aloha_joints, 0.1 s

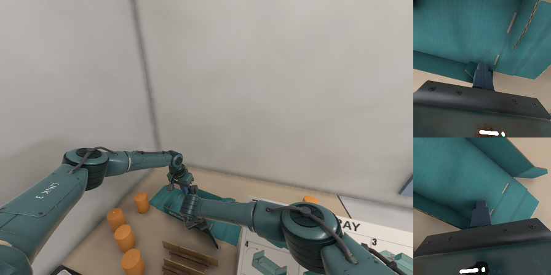R joints 74 -20 -115 53 -121 66 51, 495 144 866, 44 -6 -89, 53 -78 32, 0. L joints 81 34 -111 57 103 -54 10, 599 273 883, 14 -13 -98, 18 98 -10, 0. Torso joints 489. Base. Head 16 27. Camera 116 25 1446, 86 25 -45, 28 -96 0
[1.412, 0.593, -1.935, 0.998, 1.789, -0.941, 0.183, 0.00, 1.283, -0.351, -2.000, 0.924, -2.108, 1.155, 0.896, 0.00, 0.489, 0.000, 0.000, 0.000, 0.284, 0.472]

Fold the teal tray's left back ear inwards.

[1.441, 0.588, -1.917, 0.982, 1.800, -0.997, 0.173, 0.00, 1.261, -0.354, -2.008, 0.901, -2.094, 1.152, 0.876, 0.00, 0.488, 0.000, 0.000, 0.000, 0.284, 0.472]
